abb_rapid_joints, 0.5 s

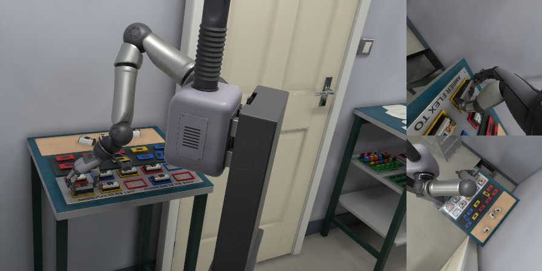R joints 117 14 31 133 16 47 -71, 378 -2 891, 16 -15 -98, 71 71 0, 51, tips 13 7 104, 20 70 105, 5 70 105, -8 36 47. Torso joints 833. Base. Camera -201 1023 1626, 21 -89 -41, -95 -28 13
MoveAbsJ [117.2,13.6,31.1,132.8,16.3,47.5,-71.2], vmax, fine, tool0;
g_MoveTo 51.0;
Set_thumb [13.1,6.8,104.5];
Set_index [20.1,70.3,105.3];
Set_middle [5.1,70.4,105.4];
Set_ring [-8.3,36.0,46.5];
Set_torso [833.3];
Set_base [0.0,0.0,0.0];

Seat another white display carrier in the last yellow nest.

MoveAbsJ [117.1,13.9,30.7,132.3,16.0,46.9,-71.3], vmax, fine, tool0;
g_MoveTo 36.3;
Set_thumb [13.4,24.5,103.4];
Set_index [19.4,61.5,104.6];
Set_middle [4.9,62.2,104.2];
Set_ring [-8.3,35.6,46.9];
Set_base [0.0,0.1,0.0];
